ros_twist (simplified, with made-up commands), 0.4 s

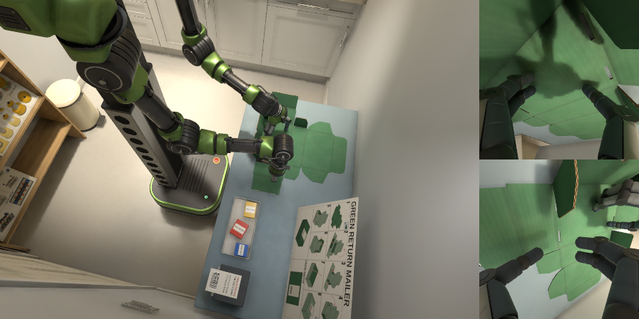R 527 -115 965, 0 47 -88, 0 88 47, 44, tips 0 -31 130, 12 30 131, -12 30 131. L 509 54 921, 16 -20 -97, 69 73 -4, 73, tips 0 45 145, 12 -45 146, -12 -44 146. Base. Camera 475 -634 2105, -8 40 -91, 97 22 1

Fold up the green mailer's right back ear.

right_twist: {linear: {x: 0.115, y: -0.017, z: -0.070}, angular: {x: -0.21, y: 0.00, z: 0.00}}
right_gripper: {position: 0.044}
right_thumb: {thumb_x: 0.000, thumb_y: 0.000, thumb_z: 0.000}
right_index: {index_x: 0.000, index_y: 0.000, index_z: 0.000}
right_middle: {middle_x: 0.000, middle_y: 0.000, middle_z: 0.000}
left_twist: {linear: {x: 0.001, y: 0.000, z: -0.001}, angular: {x: 0.00, y: 0.00, z: 0.00}}
left_gripper: {position: 0.057}
left_thumb: {thumb_x: 0.000, thumb_y: 0.000, thumb_z: 0.000}
left_index: {index_x: 0.000, index_y: 0.000, index_z: 0.000}
left_middle: {middle_x: 0.000, middle_y: 0.000, middle_z: 0.000}
cmd_vel: {linear: {x: 0.000, y: 0.000}, angular: {z: 0.000}}
